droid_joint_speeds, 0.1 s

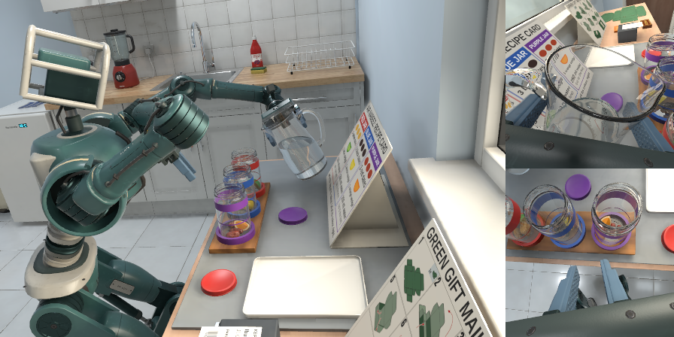R joints 124 25 -84 137 101 -95 119, 296 -69 201, 47 -6 -88, -12 -99 0, 31. L joints 111 16 -139 46 -154 -74 54, 615 47 220, -6 -93 -37, -88 22 -43, 101. Torso joints 262. Base. Camera 265 -1125 637, 17 90 -39, 96 -24 -12

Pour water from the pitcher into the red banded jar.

[0.00, 0.00, 0.00, 0.00, 0.01, 0.00, 0.01, 0.72, 0.05, 0.26, 0.16, 0.46, -0.07, 0.11, -0.83, 0.17, 0.000, 0.000, 0.000, 0.00]
